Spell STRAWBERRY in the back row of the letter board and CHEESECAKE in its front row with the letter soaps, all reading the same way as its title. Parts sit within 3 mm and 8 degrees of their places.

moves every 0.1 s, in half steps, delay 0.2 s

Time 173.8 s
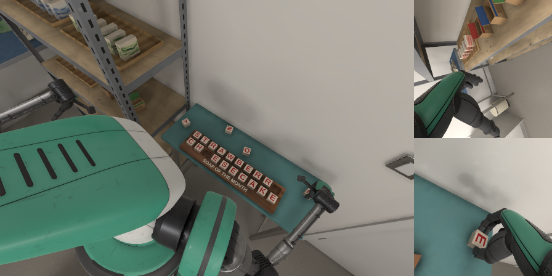C559 R629714307500600501576500565033t515521625i523570626m506569626r490540566l479539559e552686234 L353666377431569479502472404096t515512623i521394624m504394625r487393622l472396602e337616296

R496448502t501517496i499494498m500493497l501500497
R483450506500494500500i499493499r500500497
R465458514499486499500m500491497r500500497l501501498
R440474523497474500500l500500498
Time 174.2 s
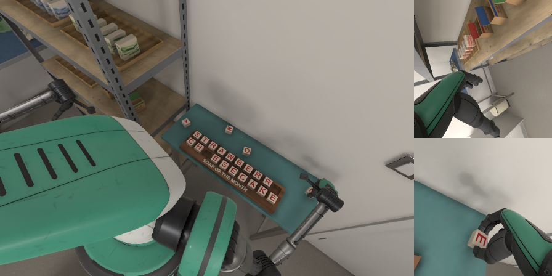C559 R629707307500600501576500565032t515523624i524570625m506569626r490540564l479539557e554685235 L353666377431569479502472404096t515512623i521394624m504394625r487393622l472396602e337616296

R418484532499464501500i499492498r500500497l500500498
R405494537499458501500r500500497l500500498
R399498540500456500500
R398500541501456501500r500501497l500501498
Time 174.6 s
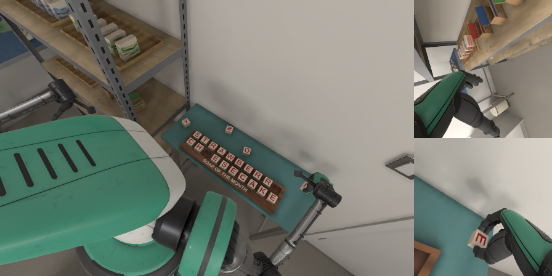C559 R618700311500600500564500577031t516523624i523570626m506569625r491540561l479540555e554684233 L353666377431569478502472404096t515512623i521394624m504394625r487393622l472396602e337616296

R397500540501456501500
R395500541499454501500
R395502541499454501500r499501499l500501499
R398500541501456501500
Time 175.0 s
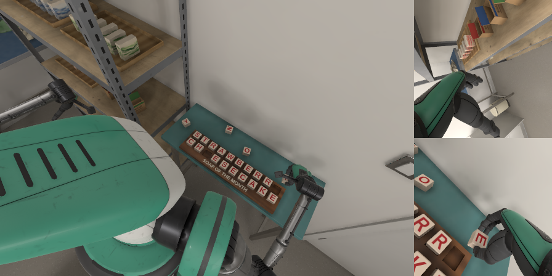C559 R598700319500600500538500592031t515523624i523569625m506569625r491541557l479541552e551686231 L353666377431569478502472404096t515512623i521394624m504394625r487393622l472396602e337616296

R397500540501456501500
R397500540501454501500r500502499
R398500541500454500500
R398500541500456500500
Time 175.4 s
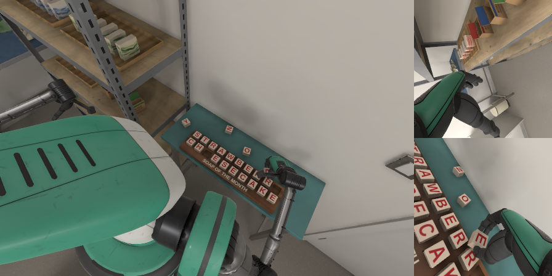C559 R577700327500600500507500600031t515523624i523569625m506569625r490541557l478542552e552685231 L353666377431569479502472404096t515512623i521394624m504394625r487393622l472396602e337616296

R397500543500456503500e514504541
R398500541500456503500e511506549
R397500540501456501500e510506556
R397500540500456500500e509506561
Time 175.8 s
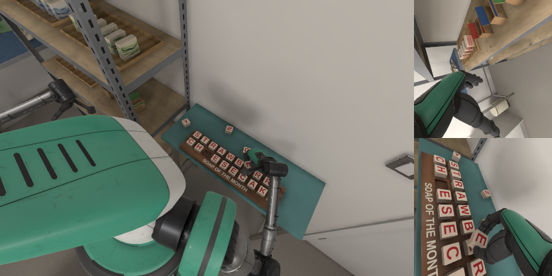C559 R556700336500600500476500597031t515523624i523569625m506569625r490543556l478542551e555685237 L353666377431569479502472404096t515512623i521394624m504394625r487393622l472396602e337616296

R398500541501456501500e504508569
R397498543501456501500e497510577
R398500541501456501500e488510580
R405498540501458501500e483508580
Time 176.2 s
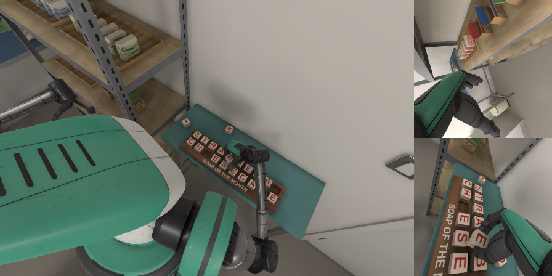C559 R535700344500600500447501585031t515523624i523569625m506569625r490543556l478542551e557686249 L353666377431569479502472404096t515512623i521394624m504394625r487393622l472396602e337616296

R416500534499464501500
R438512525500474500500
R461524515501482501500
R480528506
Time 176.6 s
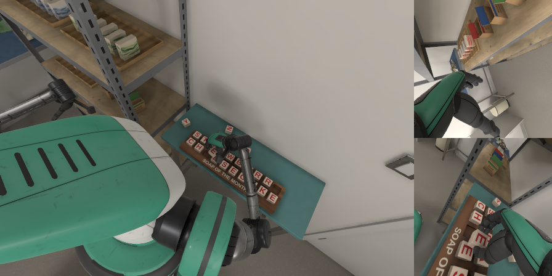C559 R516700351500600499425501566031t515523624i523569625m506569625r490543556l478542551e554688265 L353666377431569479502472404096t515512623i521394624m504394625r487393622l472396602e337616296

R493522502
R500516500
R500510500
R500504500
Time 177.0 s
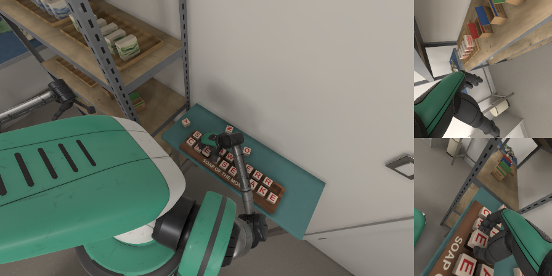C559 R510705353500600500420500559031t515523624i523569625m506569625r490543556l478542551e552689267 L353666377431569479502472404096t515512623i521394624m504394625r487393622l472396602e337616296

hold
hold
R503502500500496503500
R504506498500494506500
R503512500
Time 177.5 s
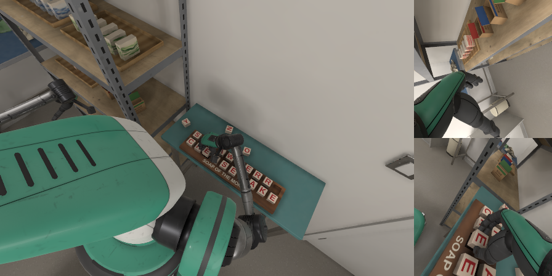C559 R510706353500600500420500559031t515523624i523569625m506569625r490543556l478542551e552689267 L353666377431569478502472404096t515512623i521394624m504394625r487393622l472396602e337616296

R500514500
R500514500
R501510499
R501506499
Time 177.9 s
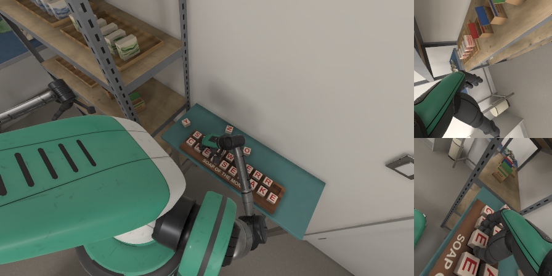C559 R510709353497600500418498557031t515523624i523569625m506569625r490543556l478542551e552690266 L353666377431569479502472404096t515512623i521394624m504394625r487393622l472396602e337616296

R500502500
hold
hold
R500502500t501508499i500497499m500496499
Rt500501500i500501500m500501500
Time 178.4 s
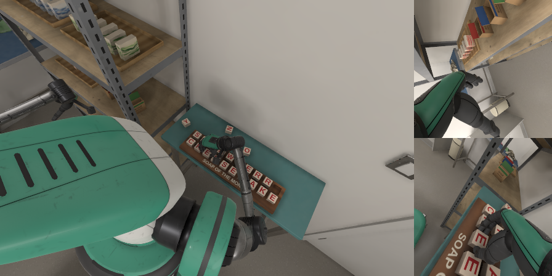C559 R511710353497600500418497557031t516523624i523569625m506568625r490543556l478542551e551690265 L353666377431569479502472404096t515512623i521394624m504394625r487393622l472396602e337616296

R500502500t500499500
Rt500499500i500502500m500502500
R500494500t500498500i500502500m500503500
R500486500t500497500i500503500m500504500
